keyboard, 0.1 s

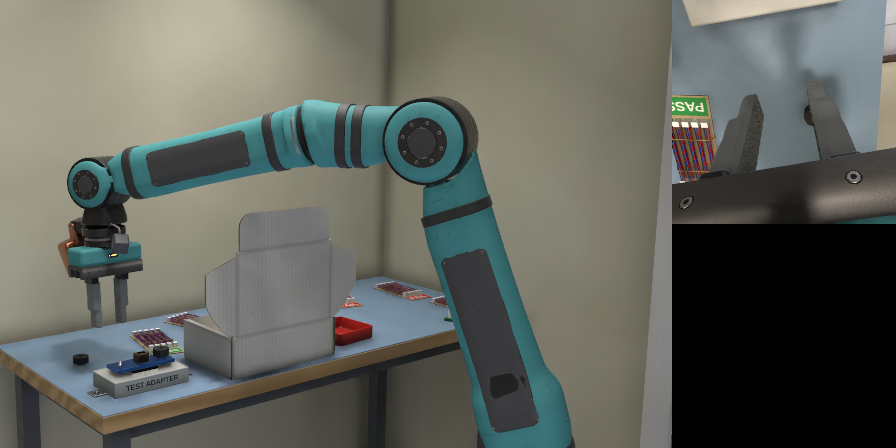R -368 408 1451, 4 100 -5, -71 0 -70, 34. Camera 498, 0 17 99, 100 -2 0

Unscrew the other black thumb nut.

> d17 r4 s7 k1 e11
